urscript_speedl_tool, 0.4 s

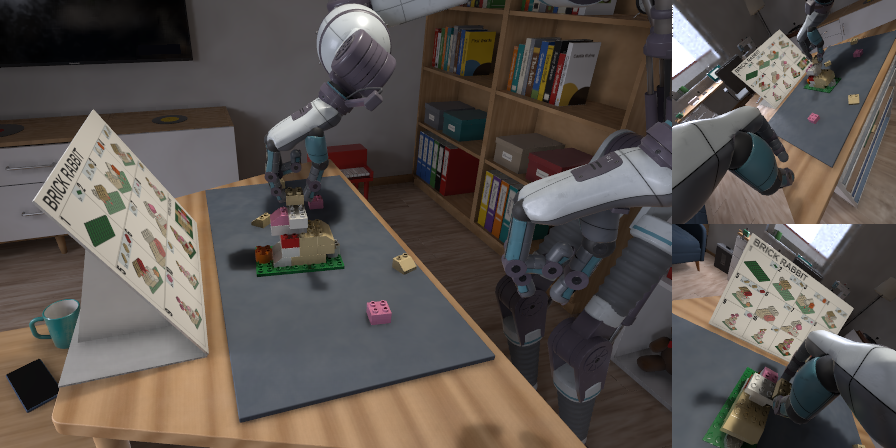R -73 333 756, -4 100 1, -99 -4 -14, 13, tips 22 34 153, 23 80 154, 9 56 79. L 233 292 412, 0 100 0, 97 0 -23, 4, tips 22 -40 153, 24 -75 155, 9 -54 93. Camera 471, 0 47 88, 100 -1 0

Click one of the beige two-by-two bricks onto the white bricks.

speedl(in_tool([-0.002, -0.001, 0.007, 0.00, 0.00, 0.00]), a=5) # right
rq_move(255) # right
set_thumb([0.000, 0.000, 0.000]) # right
set_index([0.000, 0.000, 0.000]) # right
set_middle([0.000, 0.000, 0.000]) # right
speedl(in_tool([0.000, 0.000, 0.000, 0.00, 0.00, 0.00]), a=5) # left
rq_move(248) # left
set_thumb([0.000, 0.000, 0.000]) # left
set_index([0.000, 0.000, 0.000]) # left
set_middle([0.000, 0.000, 0.000]) # left
